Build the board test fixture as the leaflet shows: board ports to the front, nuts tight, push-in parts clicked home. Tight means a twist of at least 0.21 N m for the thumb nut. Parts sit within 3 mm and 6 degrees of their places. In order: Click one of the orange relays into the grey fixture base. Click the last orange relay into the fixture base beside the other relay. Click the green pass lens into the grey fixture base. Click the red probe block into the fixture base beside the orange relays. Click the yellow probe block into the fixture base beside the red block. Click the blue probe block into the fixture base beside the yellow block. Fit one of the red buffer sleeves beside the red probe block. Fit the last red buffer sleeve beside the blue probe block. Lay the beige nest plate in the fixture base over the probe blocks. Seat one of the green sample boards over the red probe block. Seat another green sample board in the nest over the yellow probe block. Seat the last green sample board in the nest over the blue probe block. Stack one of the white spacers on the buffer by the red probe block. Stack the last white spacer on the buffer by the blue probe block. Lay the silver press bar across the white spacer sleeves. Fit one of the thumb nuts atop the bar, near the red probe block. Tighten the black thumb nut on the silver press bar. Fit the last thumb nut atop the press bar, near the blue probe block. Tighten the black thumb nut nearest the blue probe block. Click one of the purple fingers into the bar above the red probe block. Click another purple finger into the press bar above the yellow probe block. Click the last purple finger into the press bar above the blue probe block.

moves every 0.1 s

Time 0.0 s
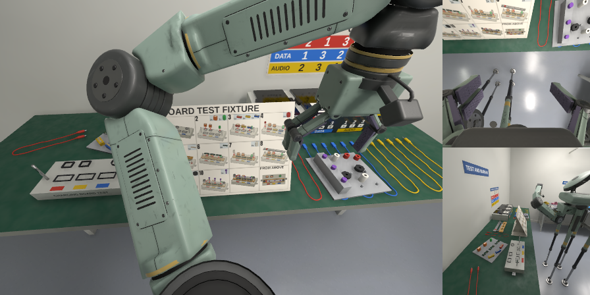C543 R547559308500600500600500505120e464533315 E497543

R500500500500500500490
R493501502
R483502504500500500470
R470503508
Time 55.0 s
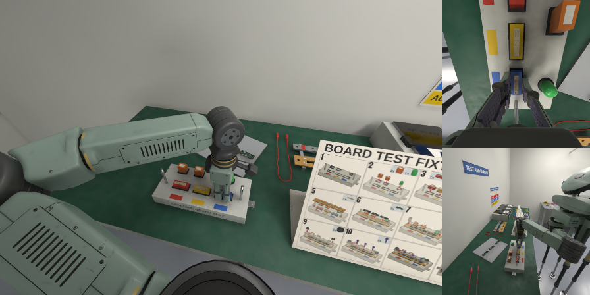C543 R501618324501600500524499597019e420554282 E497543

R500497500500500500510
R499497500500500500508
hold
R500500500
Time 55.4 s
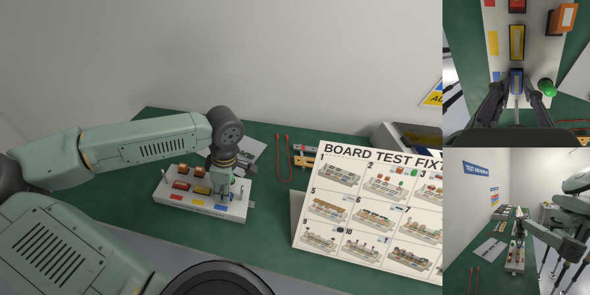C543 R501618324501600501524499597027e420554282 E497543

hold
hold
hold
R500490500
R500478500
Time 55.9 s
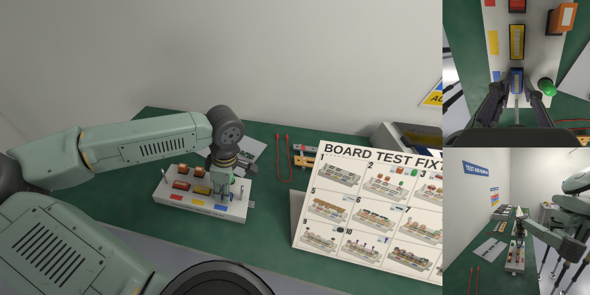C543 R501616324501600500524499597027e420553282 E497543

R500470500
R500468500
R500467502
R501468507
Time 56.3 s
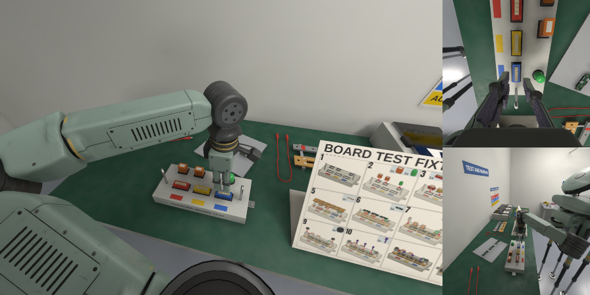C543 R501603324501600501524499597027e422548280 E497543

R504472522
R507479537
R509485548
R510489552500500500503
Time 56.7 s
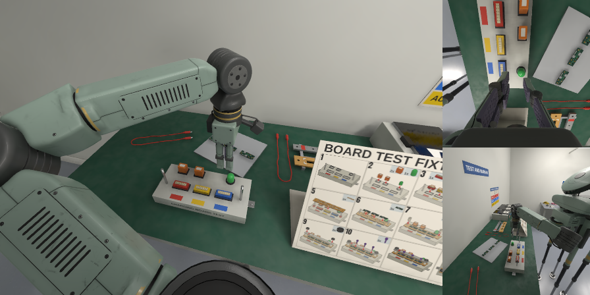C543 R504593338501600500524500597027e428544289 E497543

R510491554
R510491555
R511490555
R511490554
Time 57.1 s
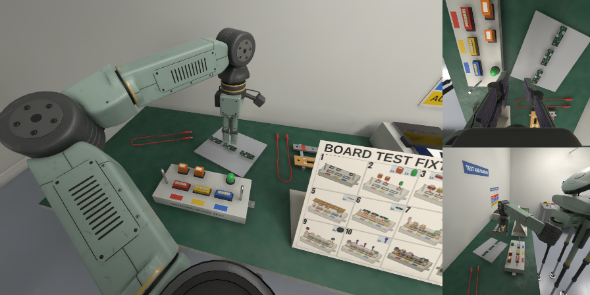C543 R508589361501600499524501597030e440543303 E497543

R510491553
R510491554
R509491552501500501503
R509492548
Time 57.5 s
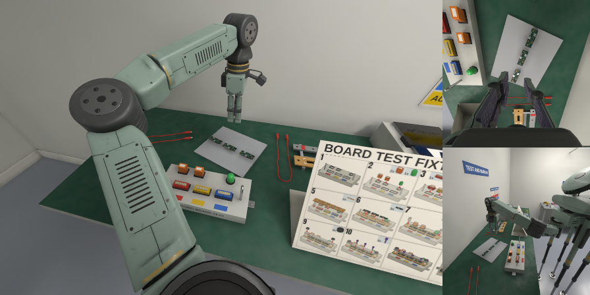C543 R512584382501600499524501597031e455544316 E497543

R507494537
R504497525
R502499513
R501500505
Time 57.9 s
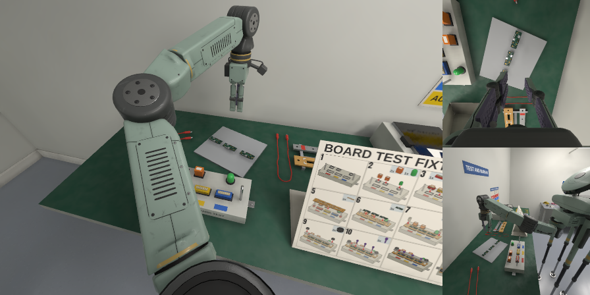C543 R514582394500600499524501597033e465545322 E497543

hold
hold
hold
B499498498
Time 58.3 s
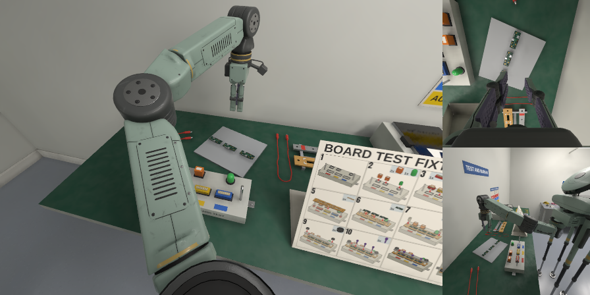C543 R514582394500600500524500597033e465545322 E497543

B497494494
B495488489
B492483484
B490479480
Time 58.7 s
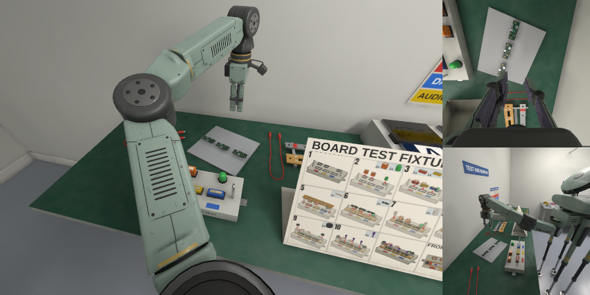C543 R514582394500600500524500597033e465545322 E497543

B488475476
B486472472
B484468468
B482465465
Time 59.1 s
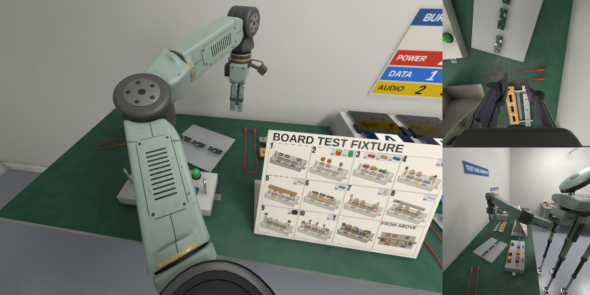C544 R514582394500600500524500597033e465545322 E497543

B481463463
B480461461
B479458459
B478456458
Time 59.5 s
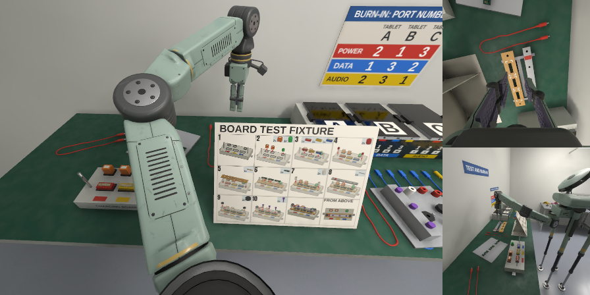C543 R514582394500600500524500597033e465545322 E497543

B477456457
B477457457
B478457457
B478457457
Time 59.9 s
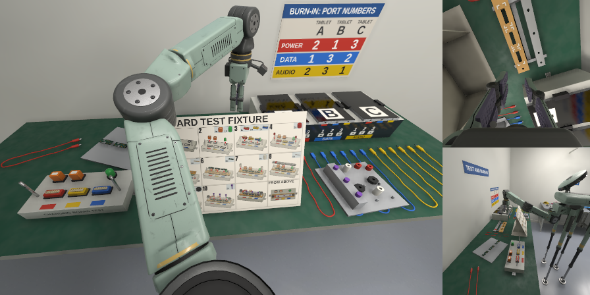C543 R514582394500600500524500597033e466545322 E497543

B479459459
B480460461
B481462463
B483465466
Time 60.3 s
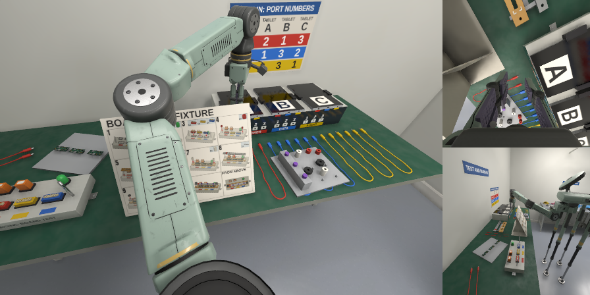C543 R514582394500600500524500597033e465545322 E497543

B484468468
B486471472
B488475475
B490479479
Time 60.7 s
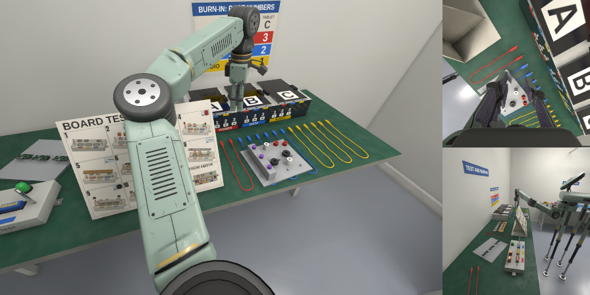C543 R514582394500600500524500597033e465545322 E497543

B492484484
B494489489
B497493494
hold
